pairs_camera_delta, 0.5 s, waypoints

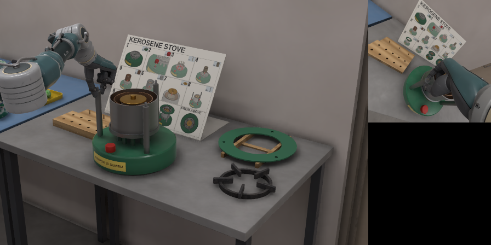R -255 -93 1748, -2 90 44, 60 -34 72, 5, tips 16 32 124, 16 59 125, 6 45 63, -10 43 56, -22 42 51. Base. Camera 840, 1 -91 -40

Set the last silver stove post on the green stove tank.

position x=+0 y=+1 z=+2 grip=-5 thumb thumb_x=+1 thumb_y=+12 thumb_z=-4 index index_x=+2 index_y=-13 index_z=-4 middle middle_x=+0 middle_y=+0 middle_z=+0 ring ring_x=+0 ring_y=-1 ring_z=+0 little little_x=+0 little_y=+0 little_z=+0
